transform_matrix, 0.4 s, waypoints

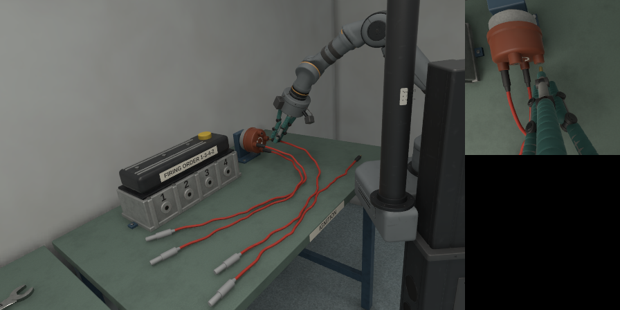R 495 377 97, 33 41 -85, 94 -21 26, 16. Base. Camera -711 444 544, 92 8 -38, 4 -99 -13
matrix: 0.070 0.942 0.327 0.495 0.891 -0.207 0.405 0.377 0.449 0.263 -0.854 0.097; gripper: 0.016
base: 0.000 0.000 0.000

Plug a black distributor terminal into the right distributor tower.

matrix: 0.062 0.940 0.336 0.507 0.884 -0.208 0.418 0.390 0.463 0.271 -0.844 0.098; gripper: 0.000
